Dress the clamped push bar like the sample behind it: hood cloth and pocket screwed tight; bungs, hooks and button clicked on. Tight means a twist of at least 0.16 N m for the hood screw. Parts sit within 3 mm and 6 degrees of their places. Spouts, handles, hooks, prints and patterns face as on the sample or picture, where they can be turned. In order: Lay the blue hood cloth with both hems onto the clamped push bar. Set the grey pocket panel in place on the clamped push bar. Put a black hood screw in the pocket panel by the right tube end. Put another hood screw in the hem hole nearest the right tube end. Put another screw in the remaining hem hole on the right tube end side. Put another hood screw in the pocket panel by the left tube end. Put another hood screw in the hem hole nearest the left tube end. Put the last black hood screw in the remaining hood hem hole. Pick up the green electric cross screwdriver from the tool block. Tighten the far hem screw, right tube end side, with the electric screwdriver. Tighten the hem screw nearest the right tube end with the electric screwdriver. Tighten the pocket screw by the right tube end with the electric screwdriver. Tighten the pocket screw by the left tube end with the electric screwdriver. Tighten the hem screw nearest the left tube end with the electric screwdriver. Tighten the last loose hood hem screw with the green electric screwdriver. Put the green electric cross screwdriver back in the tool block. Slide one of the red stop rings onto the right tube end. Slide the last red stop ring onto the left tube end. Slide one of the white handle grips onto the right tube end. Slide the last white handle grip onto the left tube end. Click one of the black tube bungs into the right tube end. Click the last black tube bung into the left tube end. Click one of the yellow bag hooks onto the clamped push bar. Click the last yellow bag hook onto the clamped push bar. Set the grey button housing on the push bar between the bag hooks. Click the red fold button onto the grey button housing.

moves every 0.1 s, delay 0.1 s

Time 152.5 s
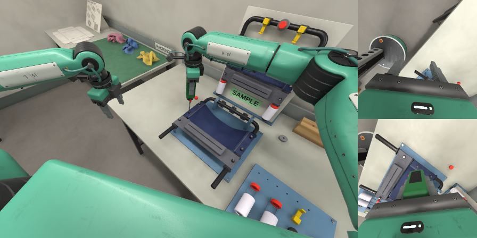C551 R514605376501600500498500600042e586545315 L437605345500600500526500597072e356548300 E515551

R503487500500501501500e498492500
R513478509
R524470519
R531479524
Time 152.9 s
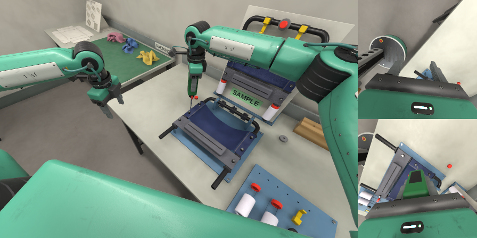C551 R518600379500600499499501600042e586543314 L437605345500600500526500597072e357548299 E515551

R532492526
R526497522
R518498515
R510499507
